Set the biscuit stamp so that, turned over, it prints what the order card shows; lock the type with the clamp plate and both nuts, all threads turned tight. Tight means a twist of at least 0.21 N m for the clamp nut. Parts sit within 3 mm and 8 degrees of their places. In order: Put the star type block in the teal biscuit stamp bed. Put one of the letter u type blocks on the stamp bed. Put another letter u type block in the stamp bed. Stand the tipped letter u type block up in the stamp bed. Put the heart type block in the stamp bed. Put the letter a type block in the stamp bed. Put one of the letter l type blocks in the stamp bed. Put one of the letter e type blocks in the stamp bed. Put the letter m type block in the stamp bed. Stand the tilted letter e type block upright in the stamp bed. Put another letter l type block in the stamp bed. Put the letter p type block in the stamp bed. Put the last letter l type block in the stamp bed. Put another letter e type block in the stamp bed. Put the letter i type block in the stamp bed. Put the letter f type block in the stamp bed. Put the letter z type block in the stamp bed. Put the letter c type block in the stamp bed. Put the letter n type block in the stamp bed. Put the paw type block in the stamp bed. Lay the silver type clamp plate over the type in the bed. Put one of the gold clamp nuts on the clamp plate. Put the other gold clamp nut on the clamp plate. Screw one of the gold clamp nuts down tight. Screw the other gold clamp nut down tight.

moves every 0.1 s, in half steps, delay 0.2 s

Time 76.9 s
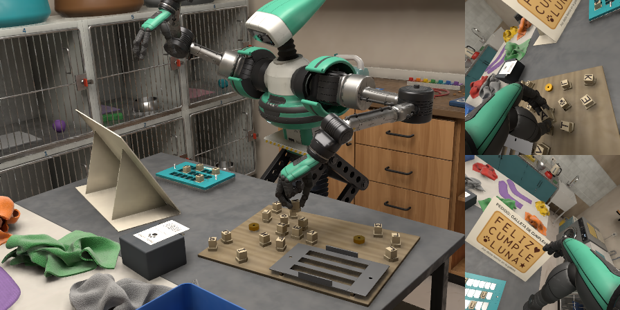C519 R433566699499600500418499443096t515488623i521606624m504606625r487607622l472604602e442568780 L525650585501600500600499501015t515467624i524437625m506438625r491459557l479460552e616601628

L381496584500472502500
L389498590498470500500r500498499l500499499
L399500596500470500500e427484463
L409500602500470502500e415478468
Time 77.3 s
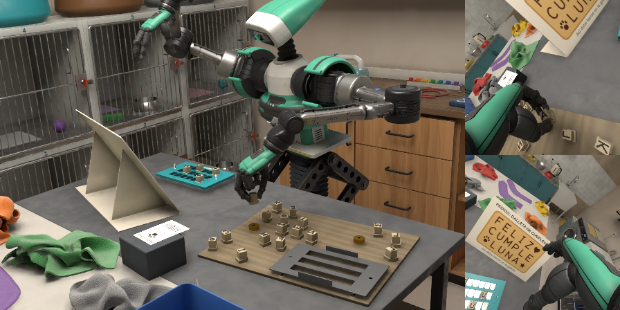C519 R433566699499600500418499443096t515488623i521606624m504606625r487607622l472604602e442568780 L499649600501600500598499520015t515467624i524437625m506438625r490458556l478459552e603599621

L420498607500470502500e413480473
L429502617500472502500e403482477
L439502623500472502500
L447504629500472500500
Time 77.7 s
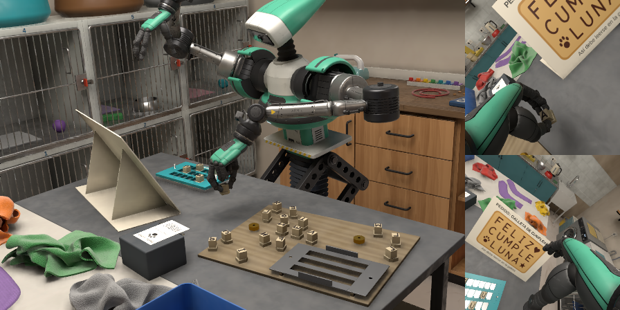C519 R433566699499600500418499443096t515488623i521606624m504606625r487607622l472604602e442568780 L481650621501600500592499540015t515467624i524437625m506438625r490457556l478458551e585595615

L457506637500470500500
L465506643500470500500e359484514
L474506649500470500500e351484530
L483508651500472500500e348486550
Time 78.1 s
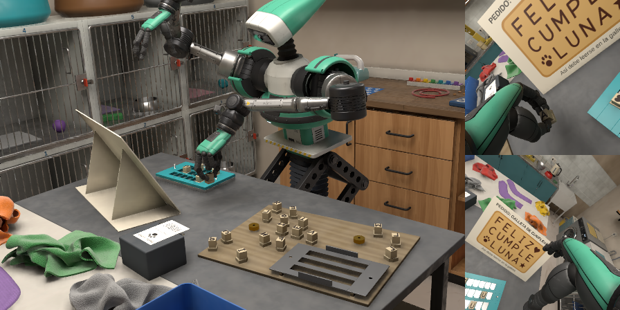C519 R433566699499600500418499443096t515488623i521606624m504606625r487607622l472604602e442568780 L471651648501600500582500557015t515467624i524437625m506438625r490457556l478458551e559592615

L493510648502474500500e355498564
L500512638502478500500t500486496e372508572
L503514609500482500500e400514567
L505514577500488500500e433512552
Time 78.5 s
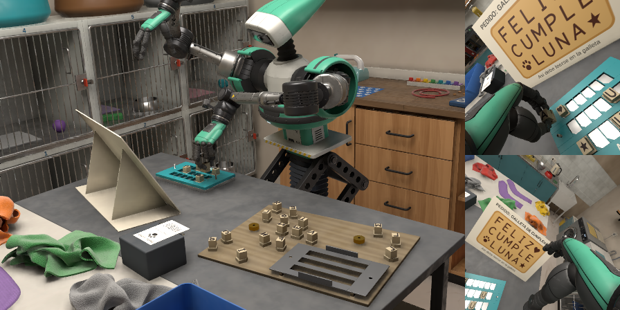C519 R433565699499600500418499443096t515488623i521606624m504606625r487607622l472604602e442568780 L468652674501600500572500570015t515467624i524437625m506438625r490457556l478458551e536591623

L504510538e466506529
L503504514502498500500
hold
hold
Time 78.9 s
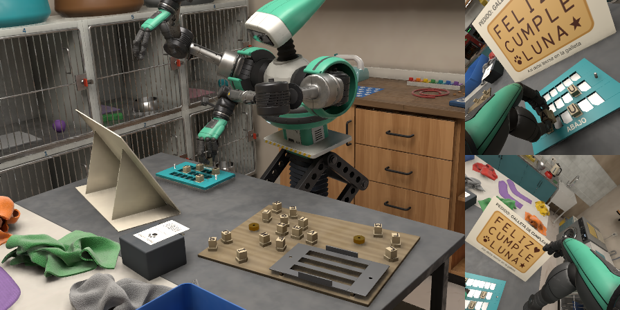C519 R433566699499600500418499443096t515488623i521606624m504606625r487607622l472604602e442568780 L469655691500600499565500576015t514468624i524437625m506438625r490457556l478458551e521593634

hold
L503510503497500505500
L505520505496498507500
L505528505496498507500
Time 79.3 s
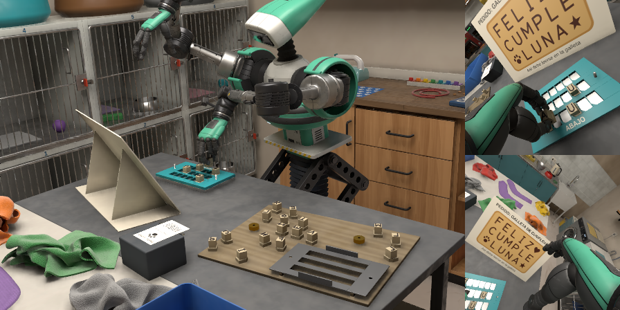C519 R433566699499600500418499443096t515488623i521606624m504606625r487607622l472604602e442568780 L469655691500600500565500576015t514468624i524437625m506438625r490457556l478458551e521593634

L502526501
L502522500
L500516498
L500510500
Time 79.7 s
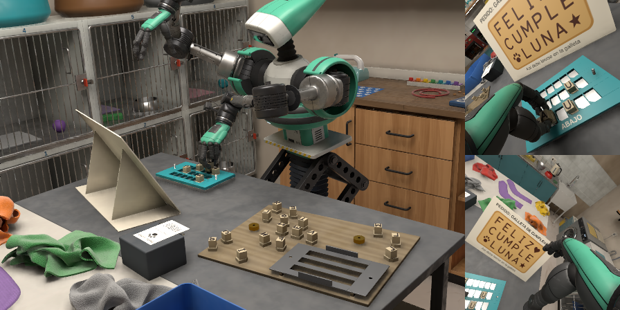C519 R433566699499600500418499443096t515488623i521606624m504606625r487607622l472604602e442568780 L470660692496600497564504577015t514468624i524438625m506438625r490457556l478458551e520596635

hold
hold
hold
L500502500t501492498i499504499m500504499
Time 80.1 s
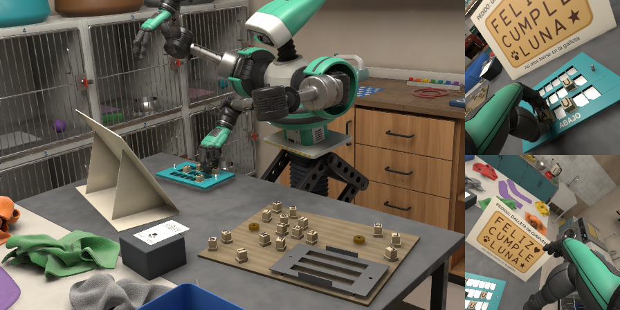C519 R433566699499600500418499443096t515488623i521606624m504606625r487607622l472604602e442568780 L470662692496600497564504577015t514468624i524438625m506438625r490457556l478458551e519597635

L500504500t500499500i500501500m500501500
L500504500500502500500t500501500i500499500m500499500
Lt500501500i500498500m500498500
L500498500t500502500i500497500m500497500
L500494500500498500500t500502500i500497500m500497500
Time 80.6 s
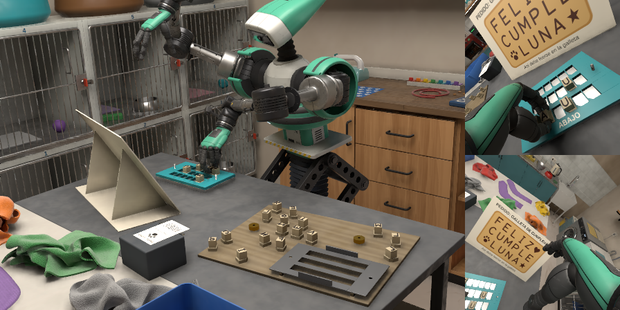C519 R433566699499600500418499443096t515488623i521606624m504606625r487607622l472604602e442568780 L470663692496600498564504576019t514470624i524436625m506436625r490457556l478458551e520597635

L500482500t500503500
L501468498500498500500r500501502l500500503e504478499
L503450481501488498500t501505500i500497500m500497500r500502506l501502505e512448497
L506442459501474498500t501504500m500497500r500502504l501503506e521428493
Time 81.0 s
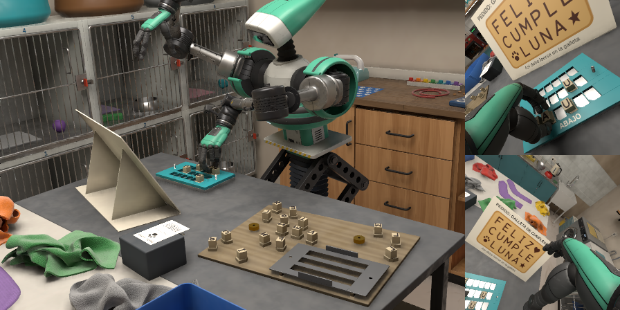C519 R433566699499600500418499443096t515488623i521606624m504606625r487607622l472604602e442568780 L470660691497600498564504577024t514472624i524433625m506433625r490457556l478458551e520595635

L510456425503450497500r500502506l500501503e530424490
L517478397503434497500r500501505l500500502e542442479
L524488370503438497500l500500502e567470456
L535492357503454497500e590498440
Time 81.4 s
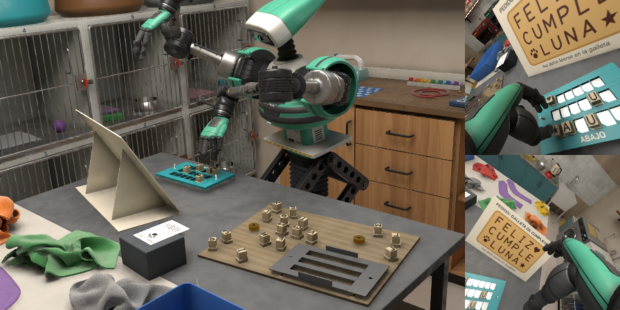C519 R433566699499600500418499443096t515488623i521606624m504606625r487607622l472604602e442568780 L472651678498600499538502593031t515476624i524431625m506430625r490460563l478460557e526582633

L545494352501476498500r500500501e613504434
L550496357r500500501l501500501e624504443
L555496362e633510454
L561498369498500500500e638518465
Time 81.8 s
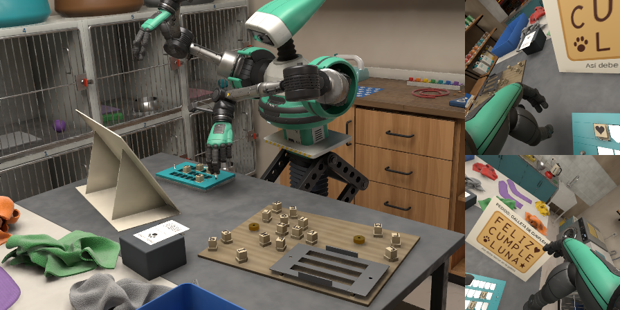C519 R433566699499600500418499443096t515488623i521606624m504606625r487607622l472604602e442568780 L478650653500600501517499598031t515476624i524431625m506430625r490460565l478460558e541581623

L569500373l500501501e638536475
L575498375e640542489
L583500382e639544503
L590502386e635544519
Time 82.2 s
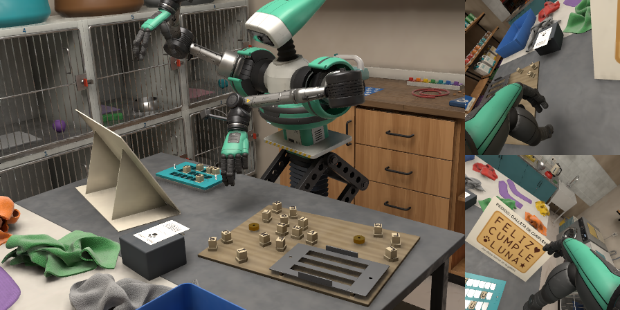C519 R433566699499600500418499443096t515488623i521606624m504606625r487607622l472604602e442568780 L493650623500600501518499598031t515476624i524431625m506430625r490460566l479461560e576587615

L596502391
L601500394
L608502398
L613504403
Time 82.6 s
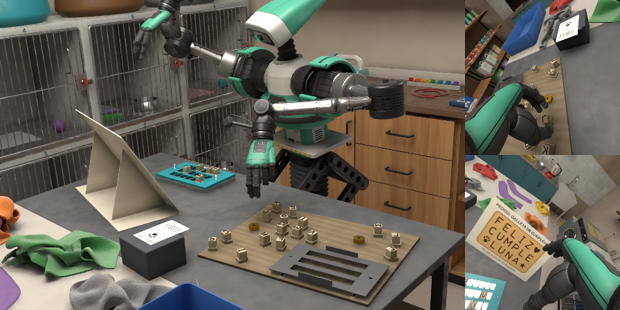C519 R433566699499600500418499443096t515488623i521606624m504606625r487607622l472604602e442568780 L512650600500600501518499598031t515476624i524431625m506430625r490460566l479461560e602597620

L621504409e590558570
L627504414
L634506418
L641508422e558540574
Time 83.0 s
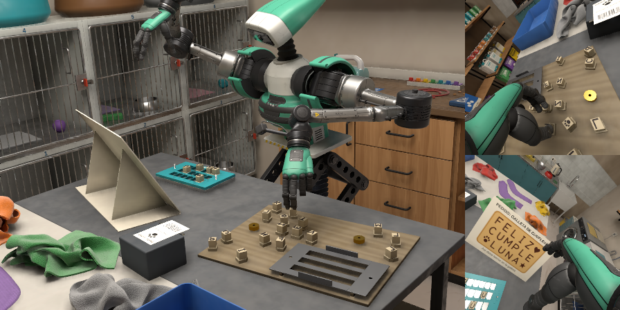C519 R433566699499600500418499443096t515488623i521606624m504606625r487607622l472604602e442568780 L536651582500600501518499598031t515476624i524431625m506430625r490460566l479461560e621608634

L648510427e549536572
L650508433e537530563
L646510442e531522558
L634510451e522514544
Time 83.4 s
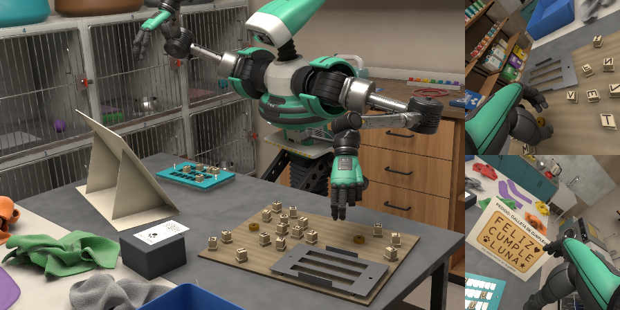C519 R433566699499600500418499443096t515488623i521606624m504606625r487607622l472604602e442568780 L565653566500600501517499598031t515476624i524431625m506430625r490460566l479461560e632615648

L606514464e514510529
L574514475
L538510486
hold
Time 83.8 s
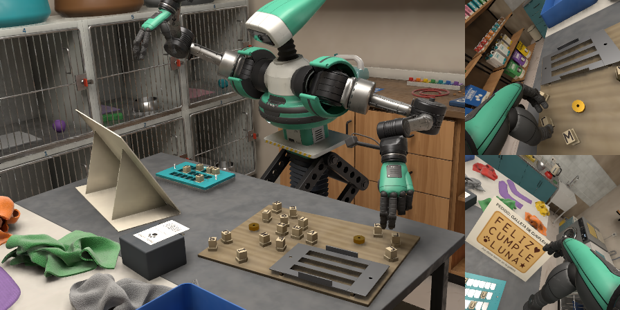C519 R433566699499600500418499443096t515488623i521606624m504606625r487607622l472604602e442568780 L588656558500600501518499598031t515476624i524431625m506430625r490460566l479461560e635618655

hold
hold
hold
L501518498500502498500
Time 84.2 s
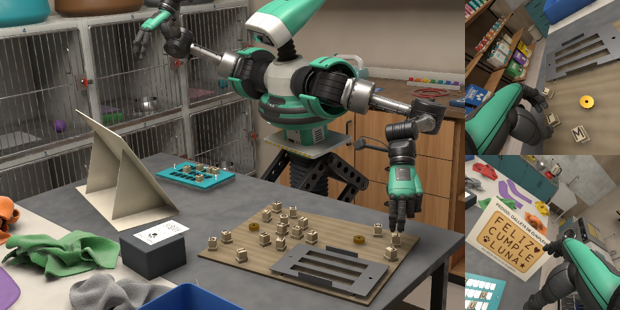C519 R433566699499600500418499443096t515488623i521606624m504606625r487607622l472604602e442568780 L589656558500600500517500598031t515476624i524431625m506430625r490460566l479461560e635618655

L502536493t500499500m500501500
L503542495t501494499i500503499m500503499r500500499l500500499
L500534498t500497500i500502500m500502500r499500500l501500500
L500520500t500493500i500507500m500507500r499500500
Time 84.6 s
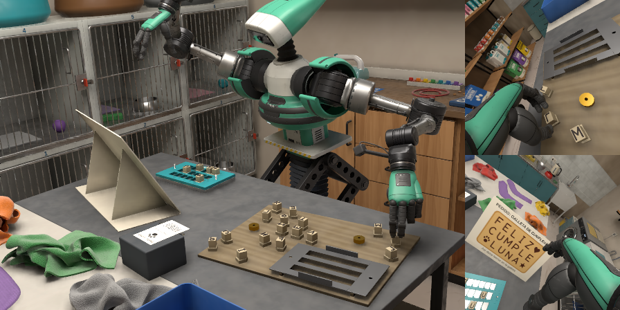C519 R433566699499600500418499443096t515488623i521606624m504606625r487607622l472604602e442568780 L589662557501600500518500598029t515475624i524431625m506431625r490460566l479461560e635618655

Lt500501500i500503500m500502500r500500501
Lt500494499m500503499r500500499l500500499
Lt500499500i500502500m500502500r501500500l500499500
Lt500497500i500504500m500504500
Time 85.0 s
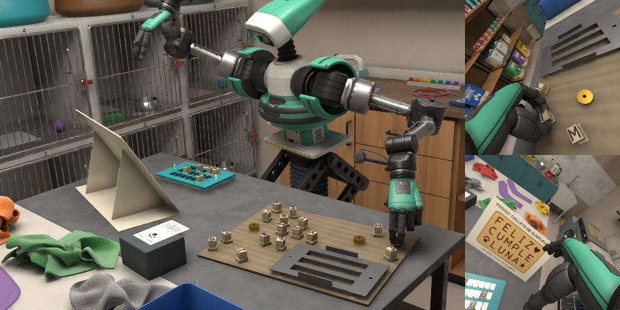C519 R433566699499600500418499443096t515488623i521606624m504606625r487607622l472604602e442568780 L589664557501600500518500598019t515470624i524436625m506436625r490460566l479461559e635618655

Lt500502500m500499500
Lt500498500i499500500m500501500
Lt501490498i499502499m500503499r499500498l500500498
Lt502483495i499505498m500507497r500500497
L500496500t502483495i499507498m500508497l500500497
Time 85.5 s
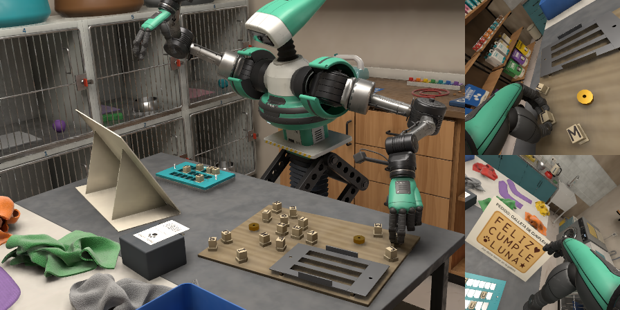C519 R433566699499600500418499443096t515488623i521606624m504606625r487607622l472604602e442568780 L589664557501600500518500598018t515471624i523438625m506437625r491460566l479460560e635618655

L500484500t501484495i499509498m499509497r500500497e498506500
L499468502500502500500r500500497l501499498
L489442513500510500500l501499498
L474430529500522500500i499508497r500500497l501499498
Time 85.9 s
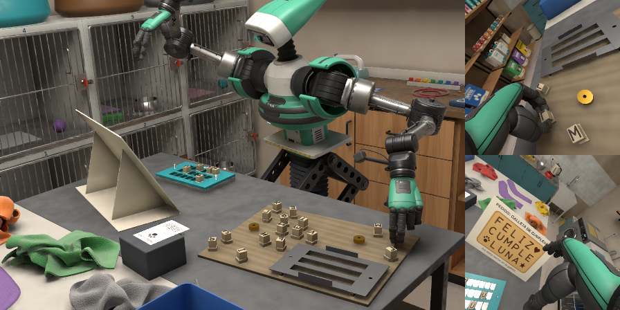C519 R433565699499600500418499443096t515488623i521606624m504606625r487607622l472604602e442568780 L589662557501600500518500598015t515468624i523438625m506438625r490460562l479460557e635618655

L452442554500538500500e506506515
L435470575500552500500r500500497l500500498
L416488592500566500500
L405492603500574500500r500499498l500500498e508508523
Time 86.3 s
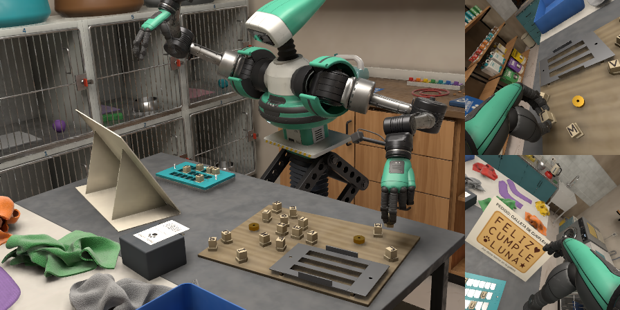C519 R433566699499600500418499443096t515488623i521606624m504606625r487607622l472604602e442568780 L583651564501600500537500593015t515468624i523438625m506438625r491460559l479459554e636619658

L398496611500578500500e501512512
L396498611502580500500e498510499
L396498611502580500500r499499499l500499499e492504484
L396500611502580501500e486500471
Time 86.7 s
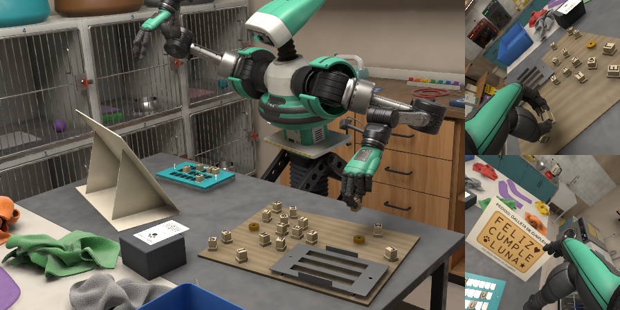C519 R433565699499600500418499443096t515488623i521606624m504606625r487607622l472604602e442568780 L564650585501600498577500564015t515468624i523438625m506438625r491459557l479459552e637620660

L396498611502580501500e483488457
L396500611502582500500r500498499e474486441
L396500611502582500500e465478427
L396500611502580501500e453466415
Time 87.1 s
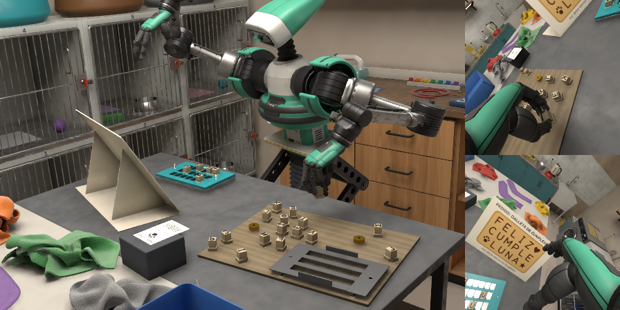C519 R433566699499600500418499443096t515488623i521606624m504606625r487607622l472604602e442568780 L544649607501600499599499514015t515468624i523438625m506438625r490459556l478458551e634618652

L397500613502580501500e438450404
L397502613502580500500e417440395
L396502611500580502500
L396504611502580501500
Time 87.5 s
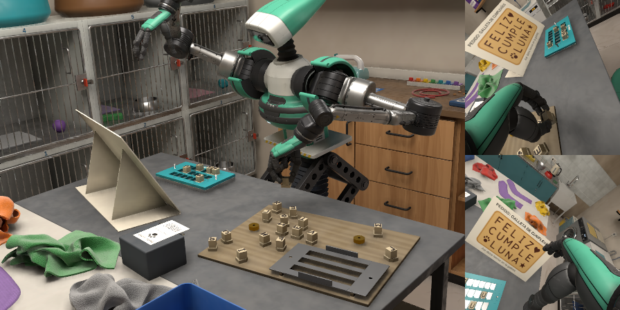C519 R433566699499600500418499443096t515488623i521606624m504606625r487607622l472604602e442568780 L523649629501600499591499459015t515468624i523438625m506438625r490457556l478458551e621609634

L396504611502580500500
L396504611502578500500
L396504611500578502500e301426464
L397506613500578502500e293446491
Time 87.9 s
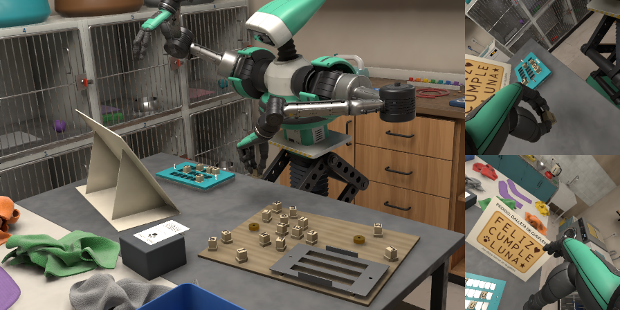C519 R433566699499600500418499443096t515488623i521606624m504606625r487607622l472604602e442568780 L503650651501600499556499417015t515468624i523438625m506438625r490457556l478458551e590591616

L395506612500580502500e290472519
L395508614502580500500e291496546
L395508614502580500500e302510572
L397508613502578501500e318520596
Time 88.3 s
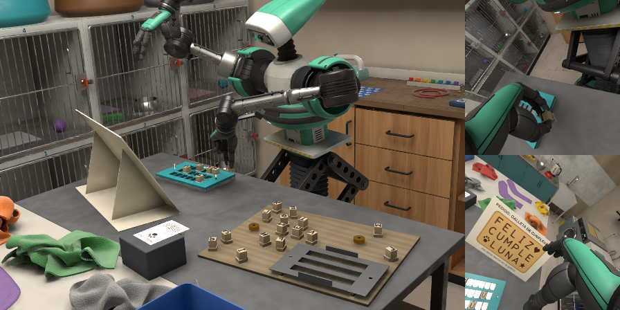C519 R433566699499600500418499443096t515488623i521606624m504606625r487607622l472604602e442568780 L482651673500600499504499400015t515468624i523438625m506438625r490457556l478458551e548584619

L407512604500572502500
L419512593500564502500e372548613
L438514572500548502500e409546598
L457514548500534502500
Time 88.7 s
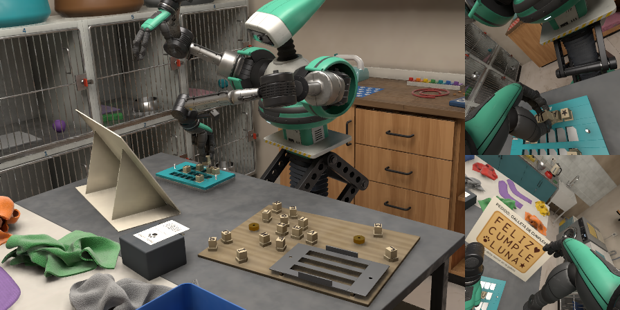C519 R433566699499600500418499443096t515488623i521606624m504606625r487607622l472604602e442568780 L463653695501600500453500412015t515468624i523438625m506438625r490457556l478458551e516590640

L477508522499518502500
hold
hold
Lt500484495
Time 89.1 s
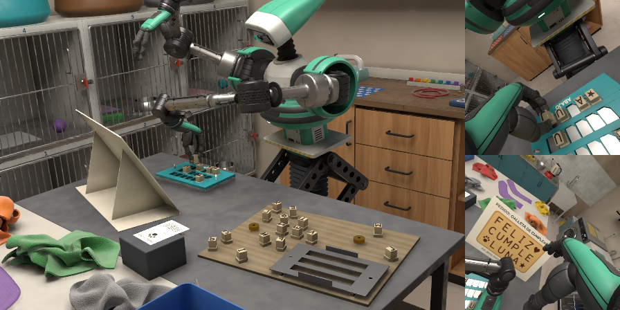C519 R433566699499600500418499443096t515488623i521606624m504606625r487607622l472604602e442568780 L455655704500600500435500424015t515468624i523438625m506438625r490457556l478458551e508595651

hold
L500504500502498500500
L501512498508498498500
L501520498510498498500
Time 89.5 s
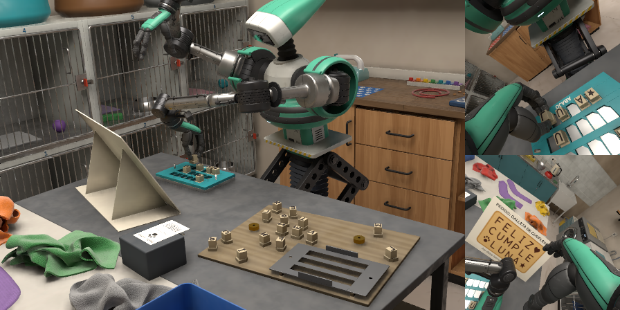C519 R433566699499600500418499443096t515488623i521606624m504606625r487607622l472604602e442568780 L455655704500600500435500424015t514468624i523438625m506438625r490457556l478458551e508595651

L501524498
L500524500
L500520500
L500514500
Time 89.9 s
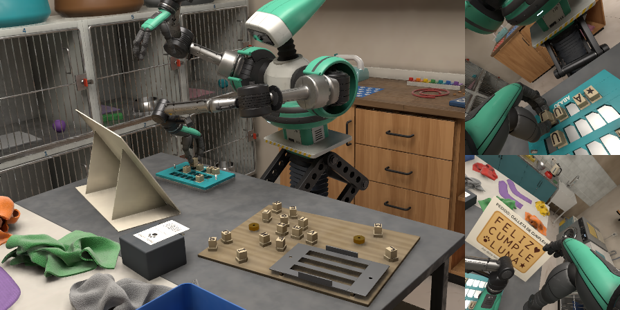C519 R433566699499600500418499443096t515488623i521606624m504606625r487607622l472604602e442568780 L455659704501600504436504423015t514468624i523438625m506438625r490457556l478458551e509599650

hold
hold
hold
L500502500t501488496i499505498m500506497
